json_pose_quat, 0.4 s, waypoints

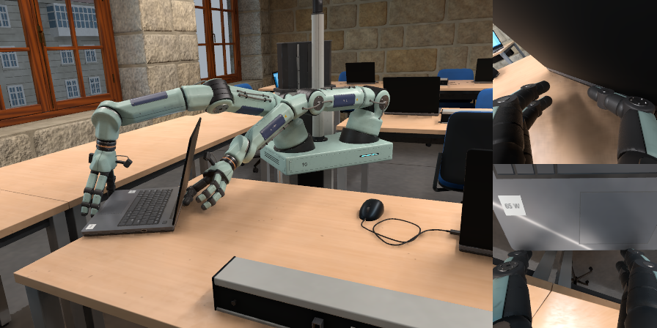R 300 -961 24, -7 -22 -97, 94 -34 1, 152, tips 0 -90 177, 15 92 178, -15 90 178. L 441 -681 24, 51 -76 -40, -86 -45 -25, 66, tips 0 34 173, 15 -54 178, -15 -54 178. Camera 1628 -860 475, -92 28 -27, 30 95 -5
{"right": {"position": [0.300, -0.961, 0.024], "rotation": [0.072, 0.813, 0.570, -0.091], "gripper": 0.152, "thumb": [0.000, -0.090, 0.177], "index": [0.015, 0.092, 0.178], "middle": [-0.015, 0.090, 0.178]}, "left": {"position": [0.441, -0.681, 0.024], "rotation": [0.188, 0.677, -0.492, 0.515], "gripper": 0.066, "thumb": [0.000, 0.034, 0.173], "index": [0.015, -0.054, 0.178], "middle": [-0.015, -0.054, 0.178]}}

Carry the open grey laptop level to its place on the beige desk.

{"right": {"position": [0.302, -0.962, 0.023], "rotation": [0.072, 0.809, 0.577, -0.090], "thumb": [0.000, -0.095, 0.175], "index": [0.015, 0.087, 0.179]}, "left": {"position": [0.439, -0.681, 0.022], "rotation": [0.190, 0.677, -0.490, 0.515], "gripper": 0.124, "thumb": [0.000, 0.093, 0.170], "index": [0.015, -0.055, 0.178], "middle": [-0.015, -0.055, 0.178]}}
